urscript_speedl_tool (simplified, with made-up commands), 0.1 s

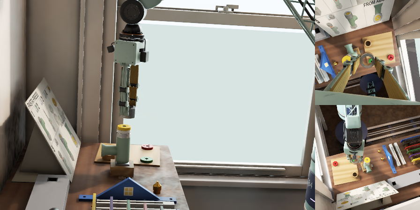R -75 457 1823, 0 100 1, 34 -1 94, 57. Camera 674, 2 24 97, 100 -7 0

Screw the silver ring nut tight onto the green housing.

speedl(in_tool([-0.045, -0.193, -0.076, 0.01, 0.01, -0.24]), a=5)
rq_move(186)
